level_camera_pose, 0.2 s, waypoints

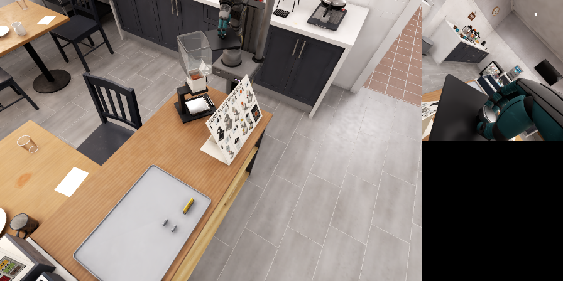R 61 574 982, -9 95 -29, -30 -31 -90, 23, tips 13 20 104, 20 55 105, 5 55 106. Base. Camera 1991, 1 82 57, 100 -2 0
R515644496491595471470469410023t500500500i500500500m500500500 B500500500

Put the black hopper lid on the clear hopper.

R499644502494595469479469407008t501510498i499493498m501495498
